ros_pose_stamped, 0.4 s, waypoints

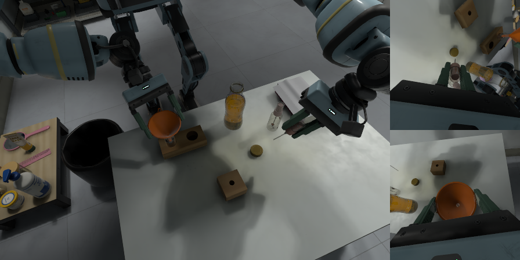R 520 -89 130, 69 17 -71, 25 -97 1, 87. L 660 202 128, -23 -45 -86, -73 -51 46, 23. Base. Camera 862 -95 565, -56 14 -82, 35 93 -8
right_pose: {position: {x: 0.5202, y: -0.0891, z: 0.1304}, orientation: {x: -0.917, y: -0.116, z: -0.380, w: 0.045}}
right_gripper: {position: 0.0871}
left_pose: {position: {x: 0.6595, y: 0.2015, z: 0.1278}, orientation: {x: 0.868, y: -0.422, z: -0.007, w: 0.260}}
left_gripper: {position: 0.0227}
base: {forward: 0.0000, left: 0.0000, turn_left: 0.000}

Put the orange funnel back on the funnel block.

right_pose: {position: {x: 0.5226, y: -0.0875, z: 0.1788}, orientation: {x: -0.917, y: -0.115, z: -0.380, w: 0.045}}
right_gripper: {position: 0.0861}
left_pose: {position: {x: 0.6595, y: 0.2015, z: 0.1279}, orientation: {x: 0.869, y: -0.422, z: -0.007, w: 0.259}}
left_gripper: {position: 0.0129}
base: {forward: -0.0002, left: 0.0001, turn_left: 0.000}
